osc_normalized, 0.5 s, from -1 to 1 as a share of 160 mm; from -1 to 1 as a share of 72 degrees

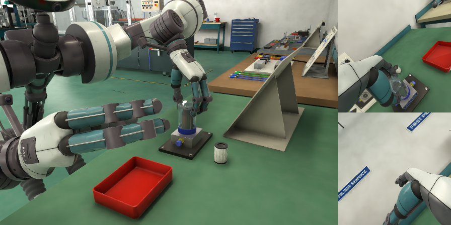R 755 -131 252, 41 91 5, 82 -40 40, 119, tips 21 -13 152, 30 130 154, 6 130 155. L 567 219 124, -1 -2 -100, -100 7 1, 47, tips 20 -23 153, 34 -91 155, 9 -90 154. Camera 1020 -345 393, -64 68 -37, 73 68 -2

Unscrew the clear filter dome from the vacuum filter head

[0.000, -0.001, 0.000, 0.000, 0.000, 0.000, -1.00, 0.000, 0.000, 0.000, 0.000, 0.000, 0.000, 0.000, 0.000, 0.000, -0.001, 0.003, 0.001, 0.005, 0.003, 0.714, 0.46, 0.000, 0.000, 0.000, 0.000, 0.000, 0.000, 0.000, 0.000, 0.000]
